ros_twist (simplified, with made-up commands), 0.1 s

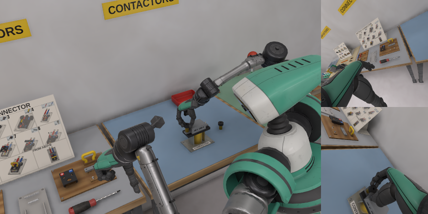R 521 -94 118, 0 0 -100, 100 7 0, 18, tips 14 30 124, 24 62 125, 6 63 125, -10 43 56, -22 41 51. L 390 444 301, 0 0 -100, -100 0 0, 96, tips 15 12 123, 23 -106 124, 6 -106 125, -10 -40 66, -21 -39 60. Base. Camera -110 856 896, 54 -67 -51, -81 -58 -9

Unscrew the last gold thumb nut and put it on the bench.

right_twist: {linear: {x: -0.001, y: -0.003, z: 0.002}, angular: {x: -0.04, y: 0.02, z: 0.87}}
right_gripper: {position: 0.004}
right_thumb: {thumb_x: -0.009, thumb_y: -0.090, thumb_z: 0.030}
right_index: {index_x: 0.010, index_y: 0.030, index_z: 0.010}
right_middle: {middle_x: 0.000, middle_y: 0.040, middle_z: 0.020}
right_ring: {ring_x: 0.000, ring_y: 0.000, ring_z: 0.000}
right_little: {little_x: 0.000, little_y: 0.000, little_z: 0.000}
left_twist: {linear: {x: 0.000, y: 0.000, z: 0.000}, angular: {x: 0.00, y: 0.00, z: 0.00}}
left_gripper: {position: 0.096}
left_thumb: {thumb_x: 0.000, thumb_y: 0.000, thumb_z: 0.000}
left_index: {index_x: 0.000, index_y: 0.000, index_z: 0.000}
left_middle: {middle_x: 0.000, middle_y: 0.000, middle_z: 0.000}
left_ring: {ring_x: 0.000, ring_y: 0.000, ring_z: 0.000}
left_little: {little_x: 0.000, little_y: 0.000, little_z: 0.000}
cmd_vel: {linear: {x: 0.000, y: 0.000}, angular: {z: 0.00}}
